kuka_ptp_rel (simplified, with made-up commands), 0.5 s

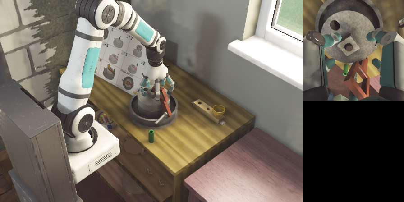R joints -9 20 116 0 41 103, 529 78 147, 3 0 -100, -5 -100 0, 94, tips 0 -54 147, 53 -17 147, 33 45 147, -33 45 147, -52 -17 146. Torso joints 682. Base. Camera -381 -832 1199, 53 54 -66, 72 -70 0

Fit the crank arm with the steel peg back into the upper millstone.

PTP_REL {A1 0.18, A2 -0.43, A3 0.46, A4 -0.23, A5 -0.56, A6 -0.38}
GRIP(69.1)
SET_thumb({thumb_x 0.0, thumb_y 2.5, thumb_z 0.0})
SET_index({index_x -0.9, index_y 0.8, index_z -0.7})
SET_middle({middle_x -1.1, middle_y -1.2, middle_z -0.2})
SET_ring({ring_x 0.9, ring_y -0.7, ring_z -0.1})
SET_little({little_x 0.1, little_y -0.6, little_z -0.2})
